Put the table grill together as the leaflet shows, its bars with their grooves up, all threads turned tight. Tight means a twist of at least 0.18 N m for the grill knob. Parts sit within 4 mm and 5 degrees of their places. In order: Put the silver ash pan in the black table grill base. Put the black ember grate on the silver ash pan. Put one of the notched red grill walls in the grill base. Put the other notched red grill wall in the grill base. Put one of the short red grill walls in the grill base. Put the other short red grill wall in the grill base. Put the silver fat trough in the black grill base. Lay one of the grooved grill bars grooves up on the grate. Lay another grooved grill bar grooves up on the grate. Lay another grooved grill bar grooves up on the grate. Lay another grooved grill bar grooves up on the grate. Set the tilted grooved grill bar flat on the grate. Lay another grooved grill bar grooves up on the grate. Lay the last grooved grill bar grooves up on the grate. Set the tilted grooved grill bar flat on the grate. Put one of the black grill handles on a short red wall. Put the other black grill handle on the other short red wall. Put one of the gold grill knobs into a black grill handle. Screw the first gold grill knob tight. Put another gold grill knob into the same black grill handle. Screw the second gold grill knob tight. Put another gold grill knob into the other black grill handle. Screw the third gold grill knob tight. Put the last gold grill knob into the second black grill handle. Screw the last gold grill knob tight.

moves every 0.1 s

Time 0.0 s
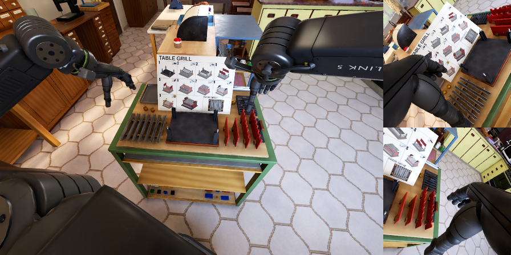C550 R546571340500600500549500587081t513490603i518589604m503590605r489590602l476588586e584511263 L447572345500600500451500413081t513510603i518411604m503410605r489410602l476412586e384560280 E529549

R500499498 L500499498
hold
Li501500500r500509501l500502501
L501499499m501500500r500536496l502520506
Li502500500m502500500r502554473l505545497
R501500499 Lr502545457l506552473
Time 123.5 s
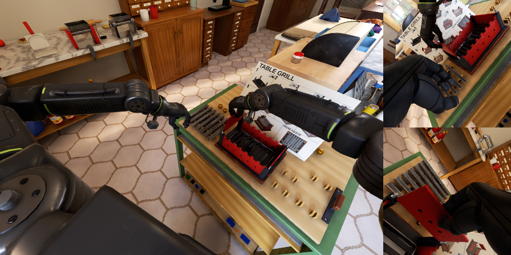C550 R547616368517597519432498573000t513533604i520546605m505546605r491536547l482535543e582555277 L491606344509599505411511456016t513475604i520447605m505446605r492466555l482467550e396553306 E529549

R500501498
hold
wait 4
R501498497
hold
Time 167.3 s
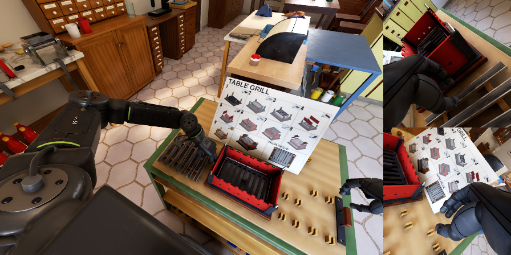C549 R604606281499599511489489599018t513524604i520555606m506555606r492534555l482533549e621552181 L515644331500600500413500549019t512477604i520445605m505445605r492466555l482467550e429572328 E529549

L500514500
L500514499
L499512500
L499509499
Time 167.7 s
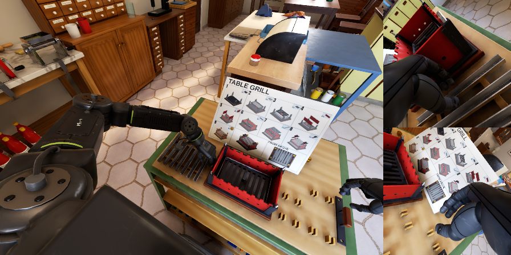C549 R604606281499599511489489599018t513524604i520555606m506555606r492534555l482533549e621552181 L515649331500600500413500549019t512477604i520445605m505445605r492466555l482467550e431575328 E529549

L499506499
L499504499
hold
hold
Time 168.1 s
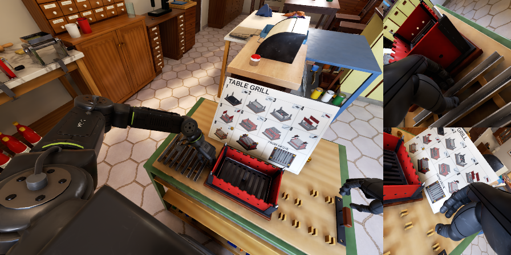C549 R604606281499599511489489599018t513524604i520555606m506555606r492534555l482533549e621552181 L515651331500600501413500549019t512477604i520445605m505445605r492466555l482467550e431576328 E529549

hold
Lt500497500i500503500m500503500
Lt500495500i500505500m500505500
Li500505500
Lt500501500i500506500m500505500
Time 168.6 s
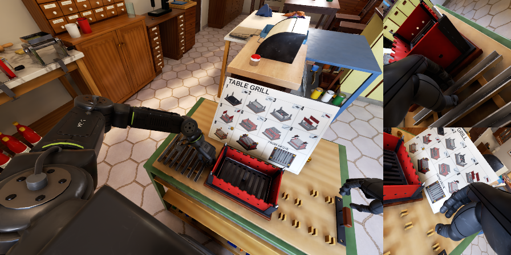C549 R604606281499599511489489599018t513524604i520555606m506555606r492534555l482533549e621552181 L515651331500600501413500549012t512474604i520449606m505449605r492466555l482467550e431576328 E529549

Lm500501500
Lt501495499i500502499m500502499
Lt501488497i499502498m500503498r500500498l500500498
Lt501487497
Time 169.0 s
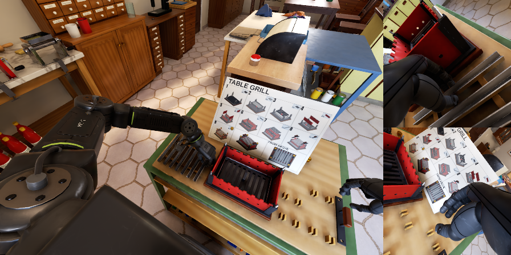C549 R604606281499599511489489599018t513524604i520555606m506555606r492534555l482533549e621552181 L515651331500600501413500549010t513473604i520450605m505450605r492466554l482467549e431576328 E529549

Lt501490498i499504499r500500497l501500498
L500498500m499505498l501500498
L500497500t501492498r500500498
L500494499r500500498l500500498
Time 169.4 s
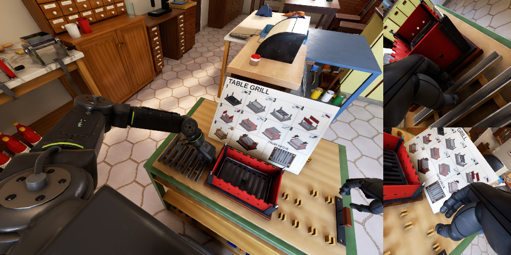C549 R604606281499599511489489599018t513524604i520555606m506555606r492534555l482533549e621552181 L515650331500600500413500549010t513473605i520450606m505450605r492466552l483467547e431576328 E529549

L499489499
L499478499m500504498r500500498l500500498
L499467499
L500459499r499500498l500499498e493480503
